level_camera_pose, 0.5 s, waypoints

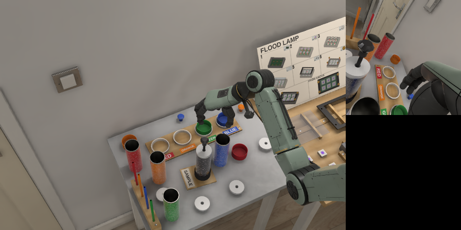R 123 1168 878, -1 100 1, -96 -1 26, 75, tips 19 9 149, 31 103 150, 8 103 150, -13 48 79. Camera 1339, -2 79 61, 100 2 0
R531792469499600501404499526075t500500500i500500500m500500500r500500500

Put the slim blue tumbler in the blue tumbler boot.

R537790454499600500403499526075
